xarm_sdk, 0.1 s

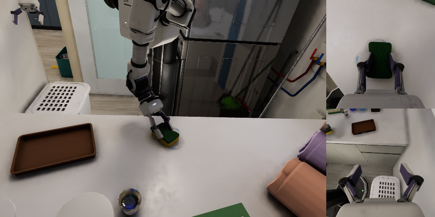R 546 -274 1182, 49 64 -60, 79 -62 -2, 96. L 424 484 946, 2 73 -68, 100 -4 -1, 46. Camera 857 803 1475, -62 -49 -62, -66 75 8
right.set_servo_cartesian([545.8, -274.1, 1181.7, -178.0, -53.2, 50.2])
right.set_gripper_position(850)
left.set_servo_cartesian([424.0, 483.6, 945.6, -179.5, -47.2, 87.5])
left.set_gripper_position(407)

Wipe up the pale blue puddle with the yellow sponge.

right.set_servo_cartesian([546.1, -273.4, 1181.7, -178.1, -53.2, 50.3])
left.set_servo_cartesian([440.8, 498.5, 945.2, -179.9, -46.8, 87.8])
left.set_gripper_position(399)
